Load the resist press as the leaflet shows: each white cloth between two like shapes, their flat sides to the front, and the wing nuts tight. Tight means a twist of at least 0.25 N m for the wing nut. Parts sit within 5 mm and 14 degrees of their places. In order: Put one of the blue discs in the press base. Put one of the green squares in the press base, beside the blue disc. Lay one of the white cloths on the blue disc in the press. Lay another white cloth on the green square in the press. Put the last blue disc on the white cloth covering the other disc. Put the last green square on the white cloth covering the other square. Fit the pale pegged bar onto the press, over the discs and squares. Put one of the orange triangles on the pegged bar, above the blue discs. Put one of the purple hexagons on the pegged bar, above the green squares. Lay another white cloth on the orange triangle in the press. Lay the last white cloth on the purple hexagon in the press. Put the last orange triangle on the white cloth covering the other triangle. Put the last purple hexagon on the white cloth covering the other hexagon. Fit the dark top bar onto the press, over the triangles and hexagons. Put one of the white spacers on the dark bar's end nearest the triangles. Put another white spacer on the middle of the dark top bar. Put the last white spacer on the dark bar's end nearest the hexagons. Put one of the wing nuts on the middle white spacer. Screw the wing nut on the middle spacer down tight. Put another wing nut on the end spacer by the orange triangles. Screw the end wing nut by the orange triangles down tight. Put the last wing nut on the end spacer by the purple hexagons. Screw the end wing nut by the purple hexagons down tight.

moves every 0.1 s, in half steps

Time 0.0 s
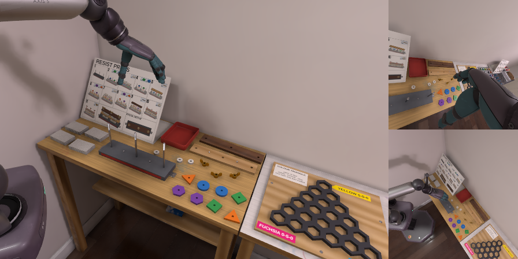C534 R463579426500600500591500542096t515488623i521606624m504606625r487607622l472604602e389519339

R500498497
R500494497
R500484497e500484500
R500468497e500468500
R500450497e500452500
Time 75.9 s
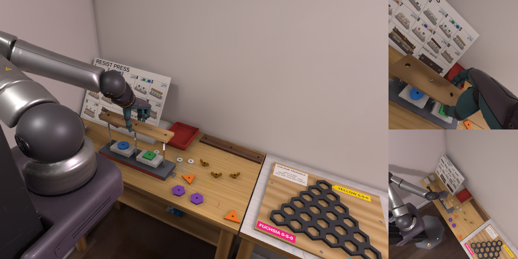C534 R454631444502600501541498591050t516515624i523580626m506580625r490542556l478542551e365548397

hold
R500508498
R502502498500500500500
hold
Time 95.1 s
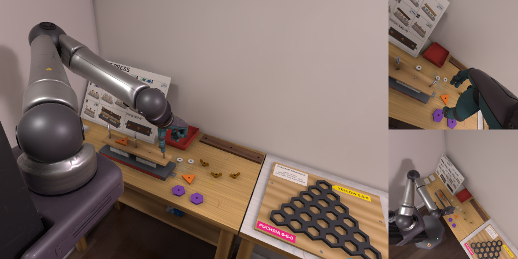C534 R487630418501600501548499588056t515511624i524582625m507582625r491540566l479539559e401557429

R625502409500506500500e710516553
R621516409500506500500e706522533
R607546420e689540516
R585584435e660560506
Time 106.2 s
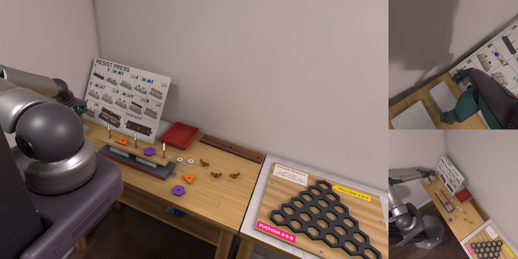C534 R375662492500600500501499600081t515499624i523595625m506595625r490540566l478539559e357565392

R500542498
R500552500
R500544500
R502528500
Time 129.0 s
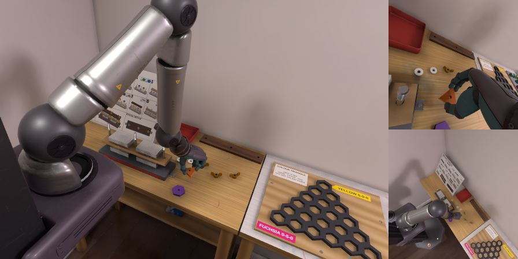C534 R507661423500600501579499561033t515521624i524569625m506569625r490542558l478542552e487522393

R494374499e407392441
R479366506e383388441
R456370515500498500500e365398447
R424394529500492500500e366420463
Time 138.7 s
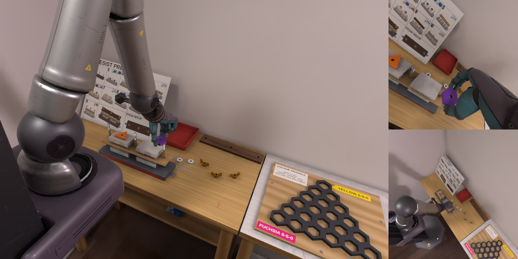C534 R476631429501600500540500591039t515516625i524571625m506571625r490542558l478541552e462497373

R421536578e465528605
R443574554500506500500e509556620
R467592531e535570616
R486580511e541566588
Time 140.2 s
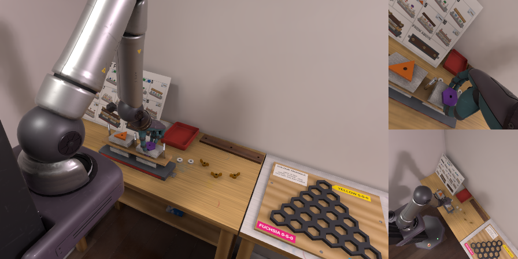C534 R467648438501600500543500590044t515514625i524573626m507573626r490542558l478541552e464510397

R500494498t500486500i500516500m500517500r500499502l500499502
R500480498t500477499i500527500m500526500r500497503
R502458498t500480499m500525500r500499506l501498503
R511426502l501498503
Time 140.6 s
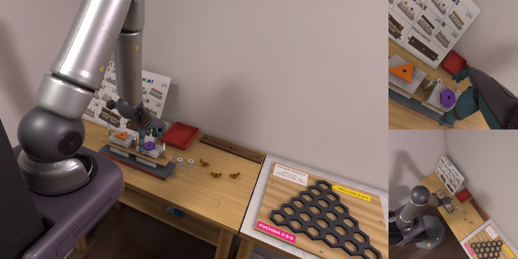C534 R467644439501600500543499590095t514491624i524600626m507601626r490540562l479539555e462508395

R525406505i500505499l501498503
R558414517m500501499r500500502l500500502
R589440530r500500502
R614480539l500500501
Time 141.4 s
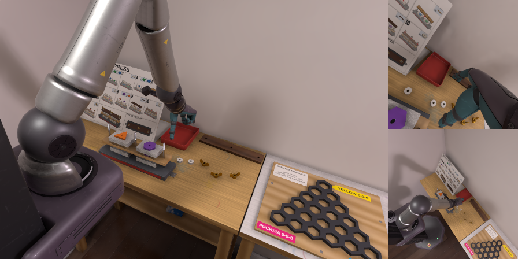C534 R496637449500600500543500590096t514489623i524604625m507604625r490540566l479539560e472506384

R628544540
R626546543
R626546543
R626546543500502500500
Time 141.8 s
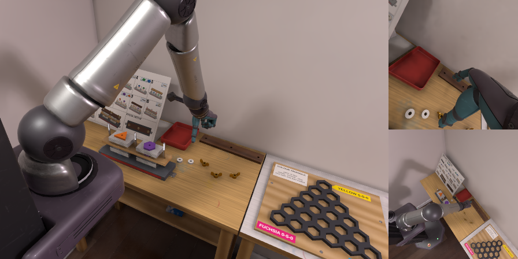C534 R516644457500600500544500590096t514489623i524604625m507604625r490540566l479539560e487517385

R626544543
R626544543
R624546543502502500500
R624550541
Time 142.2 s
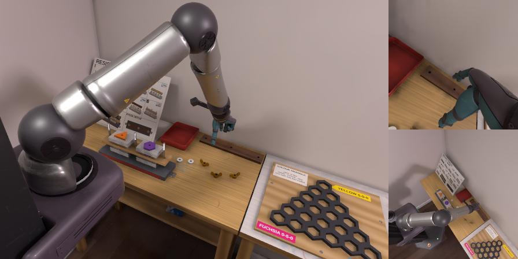C534 R537652464500600500545500589096t514489623i524604625m507604625r490540566l479539560e499531386

R614554539
R587560528
R552560516
R524546506
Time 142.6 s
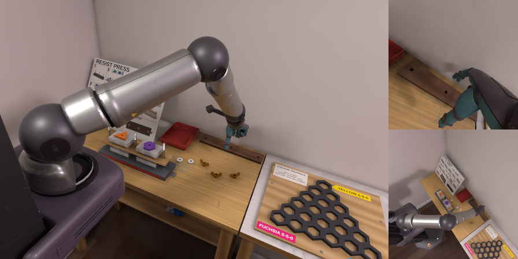C534 R550660468499600500545500589096t514489623i524604625m507604625r490540566l479539560e507547387

hold
hold
hold
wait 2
R498498500
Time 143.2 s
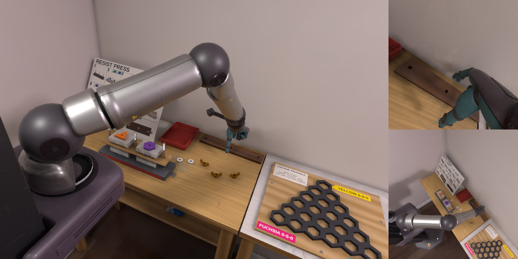C534 R551663469500600501545500589096t514489623i524604625m507604625r490540566l479539560e508550388

hold
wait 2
R496520501
R494542501500502498500
R494554501
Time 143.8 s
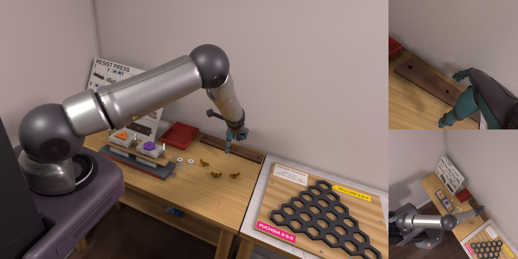C534 R551666469500600500545500589096t514489623i524604625m507604625r490540566l479539560e508552388

R496548501
R498528500
R498514498
hold
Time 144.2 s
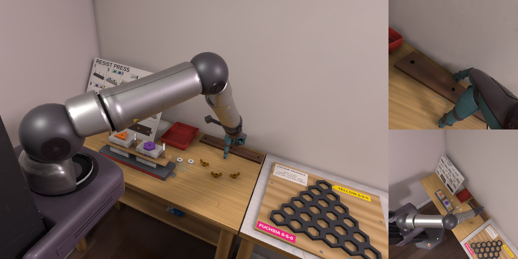C534 R550672469501600500546500589096t514489623i524604625m507604625r490540566l479539560e509556390

hold
hold
R498500498
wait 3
Rt501508501i500494500m500494500
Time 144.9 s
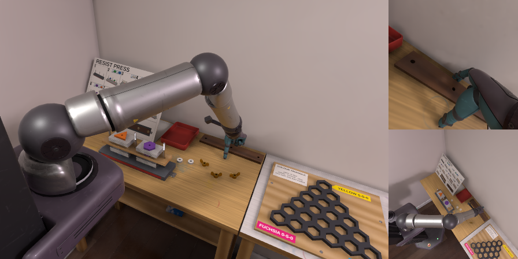C534 R550672469501600500546499589096t515490623i524603625m507604625r490540566l479539560e509557390

hold
Rt500507501i500495500m500494501
Rt500505500i500499500m500494501
Rt500505500
Rt500504500m500495500
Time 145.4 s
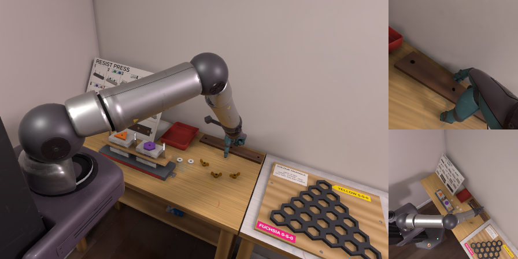C534 R550672469501600501546499589082t515500624i524598625m507598625r490540566l479539560e509557390

Rt500505500m500495500
Rt500505500m500499500
hold
Rt500505500m500501500
Rt500505500
R500500500t500505500
Rt500505500
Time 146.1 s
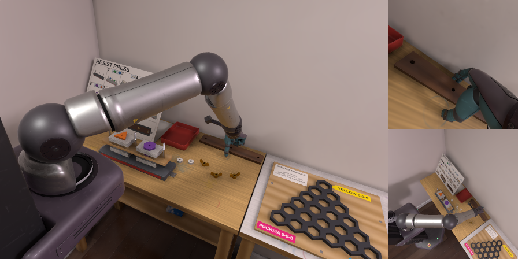C534 R550672469501600500546500589076t515506624i524597625m507597625r490540566l479539560e509556390

Rt500505500
Rt500505500
Rt500501500i500499500m500499500
Rt500512500i500493501m500493500r500500499l500501499
Rt501523498i499487502m500487500r500500497l501500497
Rt502530495i499485501m500485499l501500497
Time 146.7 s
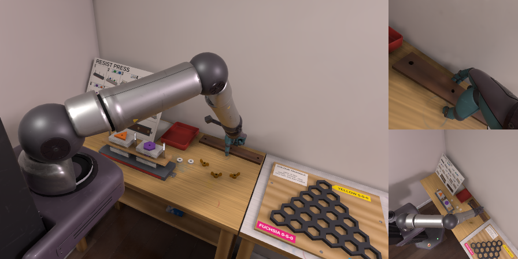C534 R550672469501600500546500589066t515512624i524593626m507593625r490540565l479539559e509556391

Rr500500497l501500497
Rt501521494i499484498m499484498r500500497l501500497
Rt501521494i499483498
Rt501522494m500483497r500500497l500500498
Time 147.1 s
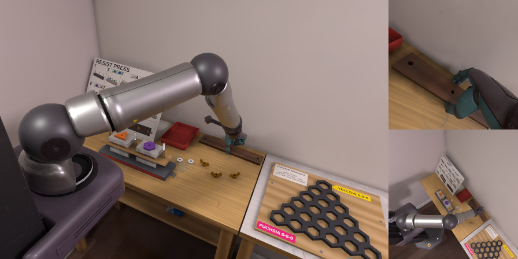C534 R550672469501600501546499589050t516522624i523587626m506587625r491540561l480539555e509557390

Rt501524494m500485498l500500498
R497498496i500486499r499501497l500501498
R497490496
R498478498
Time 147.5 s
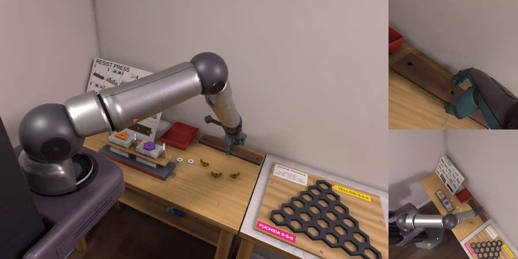C534 R550672469501600500546500589050t515521624i524586626m507586625r490540558l479540552e509556391

R500462500t502525493r500501499l500501499
R500450500
R500456498
R498472498t502526493r500501499l500501499
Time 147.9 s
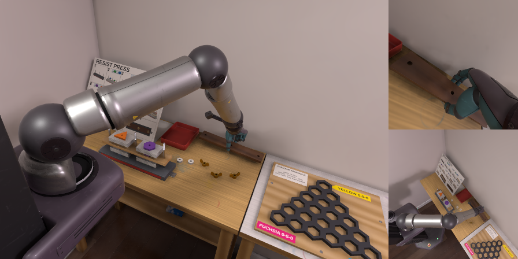C534 R550666469501600500546499589050t515521624i524586625m507586625r490541557l479541551e508552390

hold
hold
hold
R478488494
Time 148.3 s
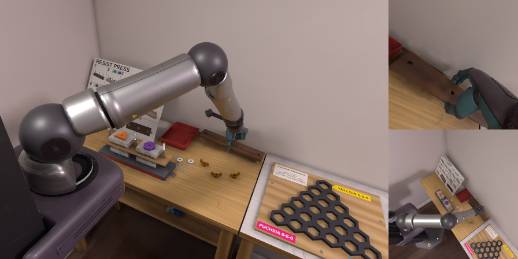C534 R550665469501600500546500589050t515521624i524586625m507586625r490542556l478542551e507551389

R457478488
R427468480
R405460474
R386454469500498498500
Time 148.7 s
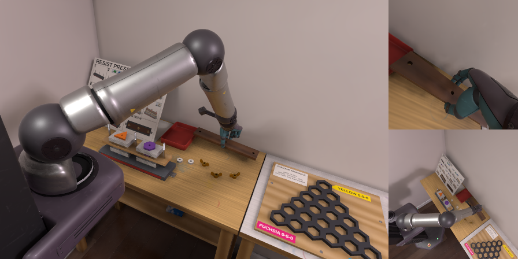C534 R543662467501600500546499589050t515521624i524586625m507586625r490542556l478542551e503542390

R373450466
R368448462498498498500
R365448463
R365448463498498498500
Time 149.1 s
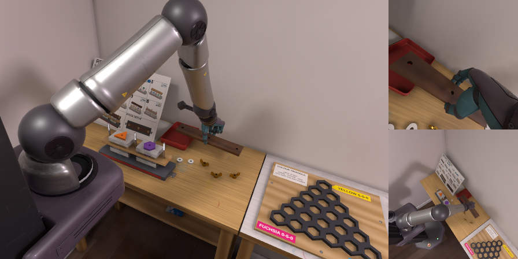C534 R524654462502600500545499589050t515521624i524586625m507586625r490542556l478542551e492527393

R365448463498498498500
R366446463
R366446463498498498500
R366446463498498498500
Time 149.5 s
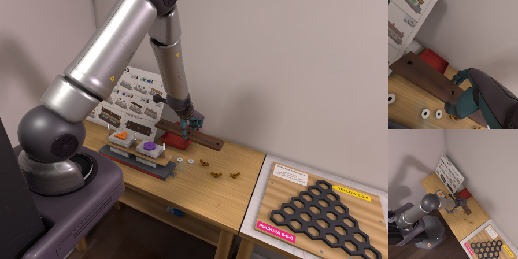C534 R500645456503600500544499590050t515521624i524586625m507586625r490542556l478542551e475514395

R366448463t503526492i498487499r499501500
R366448463498498498500
R366448463498498498500
R366448463498498498500
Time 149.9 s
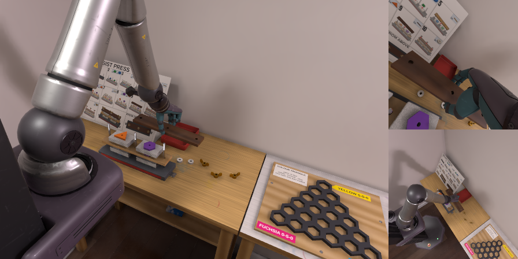C534 R479637450504600499543500590050t516521624i523586625m506586625r490543556l478542551e456504393

R368448462498498498500
R377454465
R390466468
R416492476
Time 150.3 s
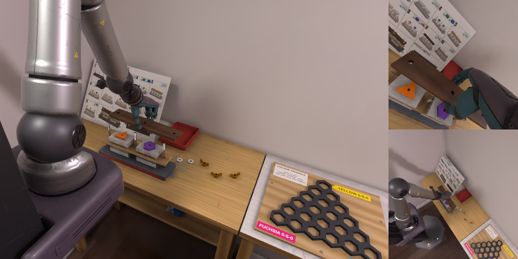C534 R459630445505600498543500590050t516521624i523586625m506586625r489543556l478542551e436497386

R444516482e474504511
R471528489
R489528494
hold
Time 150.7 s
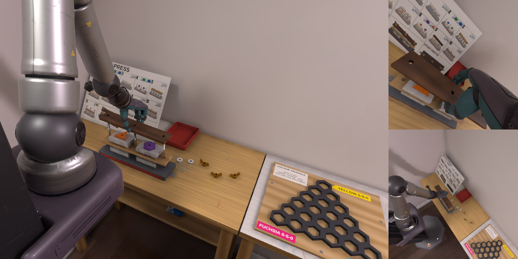C534 R452632443505600497543500590050t516521624i523586625m506586625r489543556l478542551e433498389

hold
hold
hold
Rt501526493i500486500
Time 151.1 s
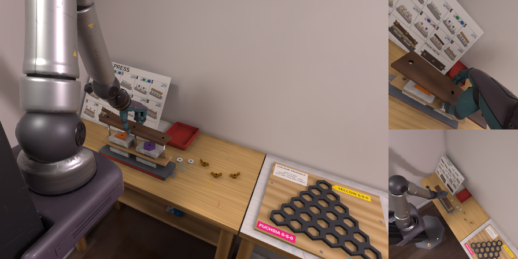C534 R451634443505600497543500591050t516521624i523586625m506586625r489543556l478542551e433499390

hold
R504498497
R506498497
hold
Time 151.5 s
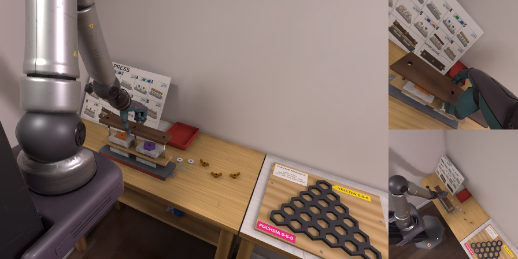C534 R452634443505600497542500591050t515521624i524586626m507586625r489543556l478542551e433499390

hold
hold
R501504496
R501508494502498502500
R501510494
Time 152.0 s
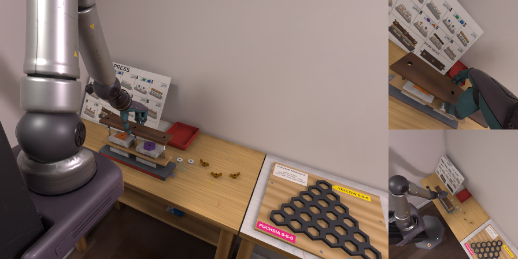C534 R452634443505600498542500591050t515521624i524586626m507586625r489543556l478542551e434499391

R501510494504498501500
hold
R501504496502500502500
hold
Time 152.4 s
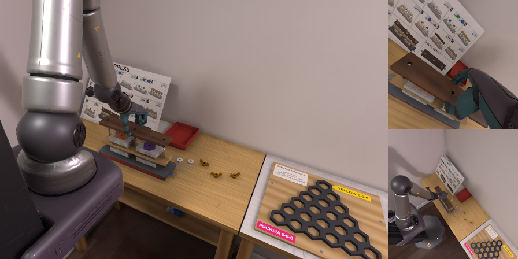C534 R452636443504600499542499591050t515521624i524586626m507586625r489543556l478542551e436500392

hold
hold
hold
R500504498
R502510498
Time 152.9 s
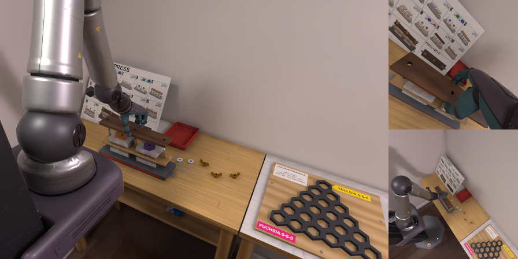C534 R452636443504600499542499591050t515521624i524586626m507586625r489543556l478542551e437500393

R501516496
R501516496
hold
R502504498
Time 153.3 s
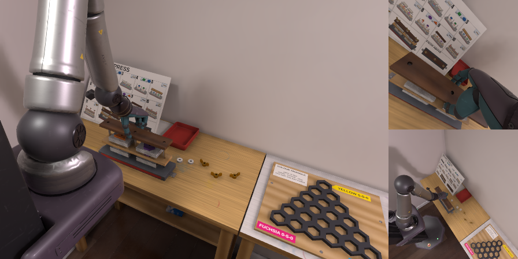C534 R452639443504600499542499591050t515521624i524586626m507586625r489543556l478542551e438502396

hold
hold
hold
R500516498
R499532496
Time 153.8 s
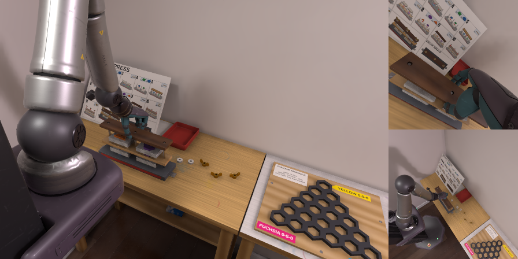C534 R452639443504600499542499591050t515521624i524586626m507586625r489543556l478542551e438502396

R501538496
R502532498
R502518498
hold
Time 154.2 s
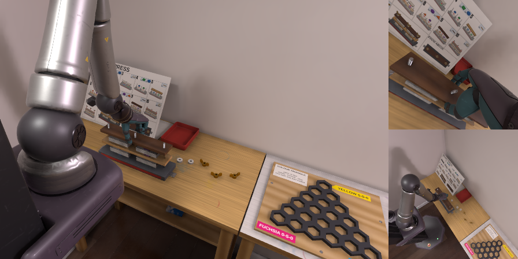C534 R452645443504600499542499591050t515521624i524586626m507586625r489543556l478542551e440507402

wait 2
Rt501520495i499490499m500490498
Rt500507499i500497500m500496500
Rt500499500i500501500m500501500
R502494498t500497500i500503500m500503500
